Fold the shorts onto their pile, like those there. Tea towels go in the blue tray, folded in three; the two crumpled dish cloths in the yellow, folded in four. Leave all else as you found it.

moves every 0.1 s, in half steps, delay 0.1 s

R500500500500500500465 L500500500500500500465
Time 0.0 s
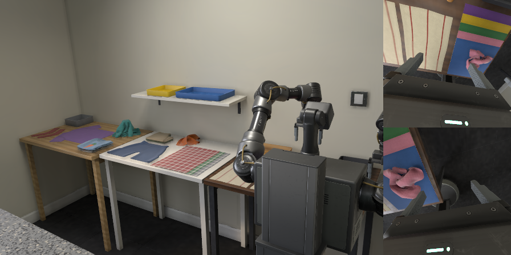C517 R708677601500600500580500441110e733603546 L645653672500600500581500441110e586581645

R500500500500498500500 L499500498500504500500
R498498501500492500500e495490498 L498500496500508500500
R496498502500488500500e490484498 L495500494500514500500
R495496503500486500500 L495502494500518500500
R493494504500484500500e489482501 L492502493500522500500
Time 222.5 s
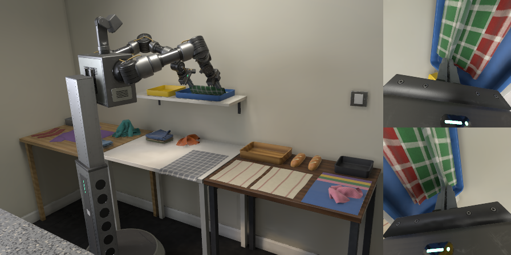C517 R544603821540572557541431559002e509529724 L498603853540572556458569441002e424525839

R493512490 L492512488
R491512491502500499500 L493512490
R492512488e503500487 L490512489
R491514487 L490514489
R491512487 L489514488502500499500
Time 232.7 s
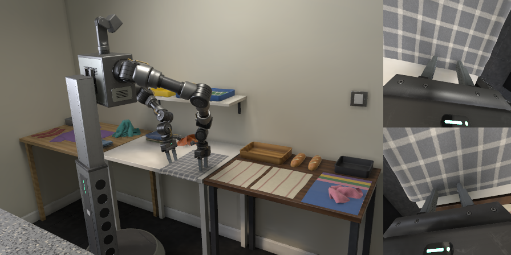C517 R509707726500600500556500583046e510588688 L463706758520597487444500417045e420607813

Le496506500
hold
R500500500
L500500500
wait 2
R499500503 L499500503
hold
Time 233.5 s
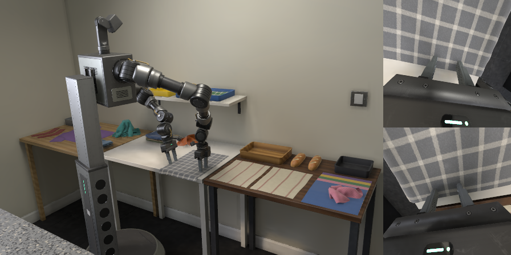C517 R509707726500600500556500583046e510588688 L463707758520597487444500417045e419609813

hold
L501500502
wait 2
R500500500 L500500500
R500502500 L500502500
R500504500 L499504498
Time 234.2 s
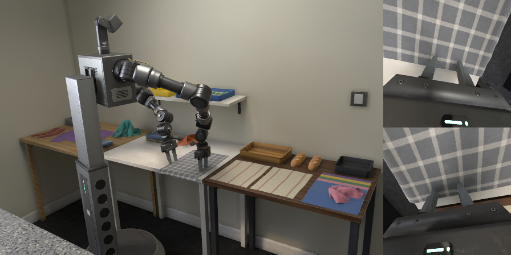C517 R509707726500600500556500583046e510588688 L463707758520597487445500417045e419609813

R500506500 L499506498
R500506500 L502506499
R500506500 L502504499
R500504500 L502504499
R500504500 L499504498
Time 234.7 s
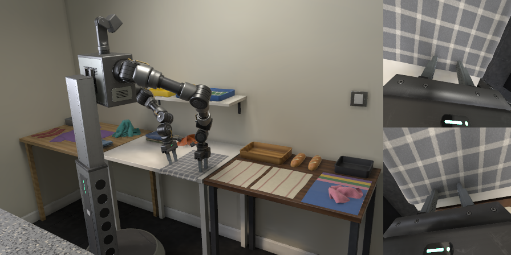C517 R509709726500600500556500583046e510589689 L463708758520597487445500417045e418609812

R500504500 L500506500
R500506500 L500506500
L500506500
hold
R500506500500500500490 L502506499500500500490
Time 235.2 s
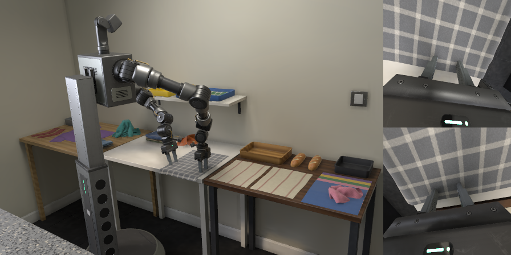C517 R509709726500600500556500583046e509590689 L463709758520597487445500417045e418610812

R500506500500500500490 L502506499500500500490
R500506500500500500490 L500506500500500500490
R500504500
hold
hold
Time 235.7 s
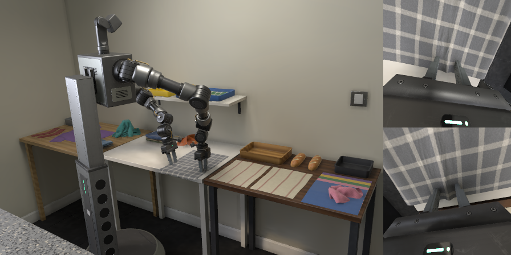C517 R509709726501600500556500583036e509590689 L463709758520597487445500417036e418610811

R500506500501500502493 L501504502501500502493
hold
R500504500 L501506502
hold
hold
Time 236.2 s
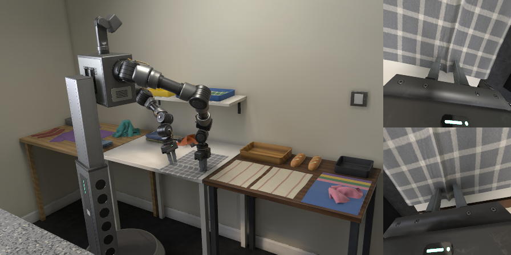C517 R509709726500600500556500583029e509590689 L463709758520597487445500417029e418610811

R500506500
R500506500500500500492 L499504503500500500492
hold
R500504500 L501506502
hold
R500504500500500500491 L501506502500500500491
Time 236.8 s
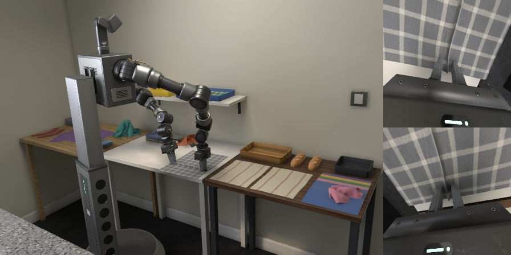C517 R509709726500600500556500583021e509590689 L463709758520597487445500417021e418610811

R500506500
hold
hold
R500504500500500500494 L501506502500500500494
R500504500500500500494 L501506502500502500493
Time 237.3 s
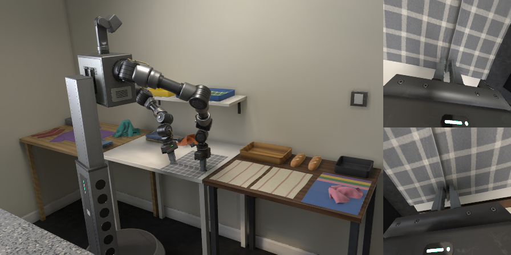C517 R509709726500600500556500583007e509590689 L463709758520597486445500417006e418610811

R500506500500500500495
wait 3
R500504500
hold
R500506500
L499504503
hold
L501506502501498502495
hold
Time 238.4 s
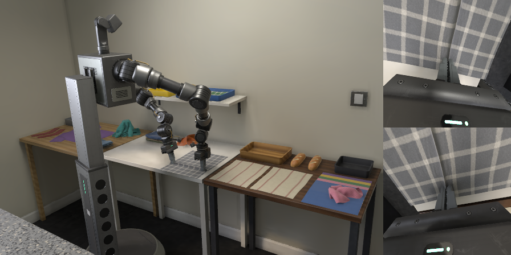C517 R509709726501600500556500583002e509590689 L463709758520597486444500417003e418610812

R500504500
hold
R500506500
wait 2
R500496500 L502496504
R501484502 L502484504500502500500
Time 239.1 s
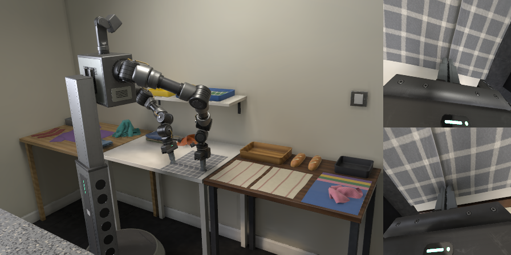C517 R509709726501600500556500583002e509590689 L463709758520597487445500417002e418610811

R502470504501500502500 L503470505
R502458504 L500458504
R499452503 L498452505
R500448504 L500450504
R503448505 L502450504
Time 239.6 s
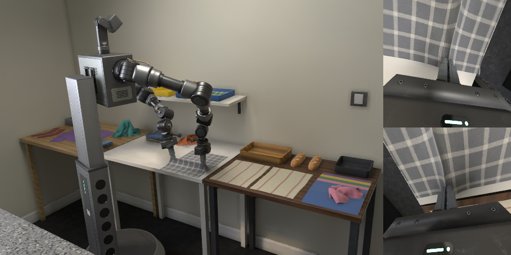C517 R510701727500600500556500583002e511585686 L463700759520597486444500417002e420606816

R504450507 L503450505
R504452507 L501452506500502500500e514470520
R501452506 L502452508
R502450508e508468498 L502452508
R502450508e508464498 L502450508
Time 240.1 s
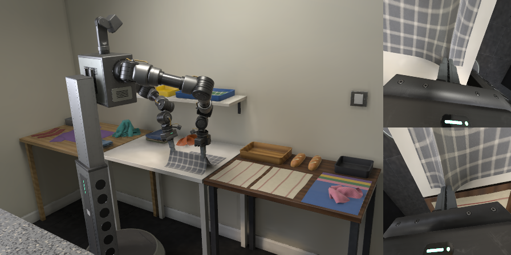C517 R510688729500600500556500583002e513577684 L464688760520597486443500418002e423600821

R503450510 L503450510
R503450510 L504450512
R502450513 L504450512
R502448513 L502448513
R503448514 L502448513
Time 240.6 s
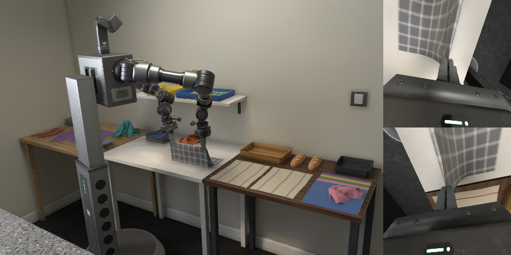C517 R511676731500600500556500583002e515569683 L465675763520597486443500418002e425593825

R502448513 L502448513
R502448513 L502448513
R502446513 L502446513502500499500e512460514
R501446515e504464503 L501446515e514448515
R498446514502500499500e504462503 L501446515e515436517
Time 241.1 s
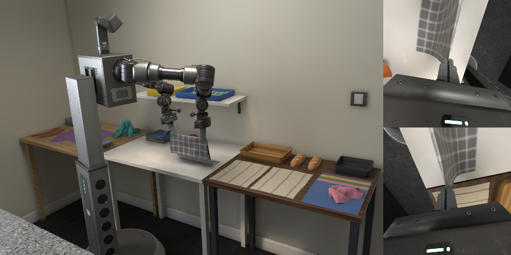C517 R512663734500600500556500583002e516562682 L465662766520597487443501418002e427585829

R499444516 L499446516502500499500e514430515
R499444516502500499500 L498444519e512430514
R498444519 L498442519502500499500e508432516
R497444517502500499500 L498444519502500499500e506432512
R497442517502500499500 L497444517e505432509
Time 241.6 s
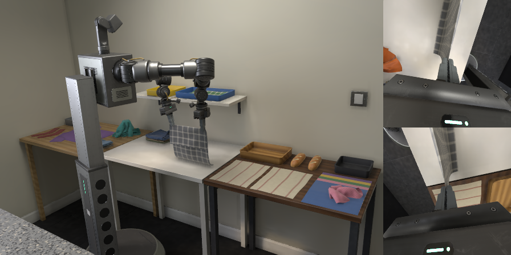C517 R511649738501600502556498583002e516553683 L465648770521597488443502418002e430569833

R499442516502500499500 L497442517502500499500e501436511
R497442517502500499500 L496442515502500499500e501430511
R496442515 L496442518e497424508
R495440516502500499500e496454504 L496440518502502499500
R496438518e495444512 L496438518
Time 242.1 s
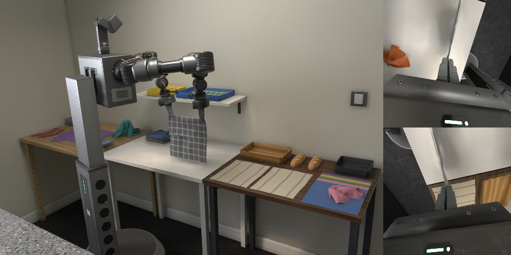C517 R511635742501600503556496583002e516545684 L465634774522597489443504418002e430552836

R494438519502500499500e494446510 L493438517502500499500
R493440517e491448509 L493440517e488440508
R493438517502500499500e488442508 L493438517504500498500e485426505
R495438516502500499500e487446509 L493438517e483430506
R493436517 L492436515
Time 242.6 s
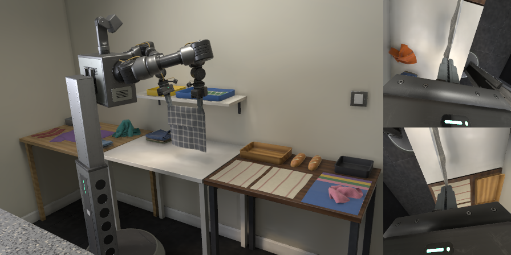C517 R510620747502600505556495582002e514531686 L463619779523597491443506418002e427536839

R493436517501500497500e486450507 L493436517502500499500
R494436519e482442509 L494438519e478444509
R496438518502500499500e481446507 L494438519502500499500e472428503
R496440518502500499500e484456504 L494438519502500499500e470430502
R496440518504500498500e484462504 L496438518504500498500
